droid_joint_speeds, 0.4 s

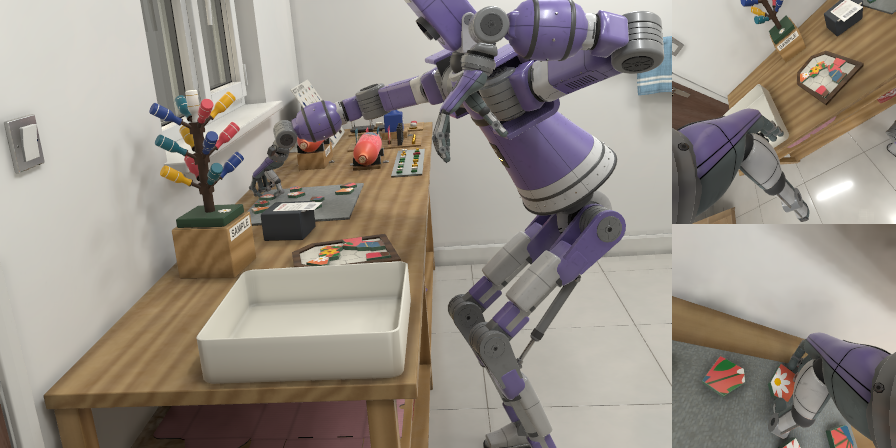R joints 105 57 -85 53 66 -52 46, 619 -533 9, -8 6 -100, 76 -64 -10, 31, tips 16 15 107, 16 78 108, 6 44 74, -10 40 66. L joints 101 134 -43 134 116 -80 -4, 231 412 285, -27 18 -94, -94 16 30, 96, tips 15 12 123, 21 -106 124, 4 -106 125, -12 -107 122. Torso joints 318. Base. Camera 669 1820 560, -10 -96 -27, -99 14 -11

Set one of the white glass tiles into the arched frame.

[0.00, 0.00, 0.00, 0.00, 0.00, 0.00, 0.00, 0.75, 0.000, 0.011, -0.003, 0.003, -0.015, -0.002, 0.000, 0.000, 0.000, 0.000, 0.000, 0.000, 0.00, 0.00, 0.00, 0.00, 0.00, 0.00, 0.00, 0.00, 0.000, 0.000, 0.000, 0.000, 0.000, 0.000, 0.000, 0.000, 0.000, 0.000, 0.000, 0.000, 0.000, 0.000, 0.000, 0.000]
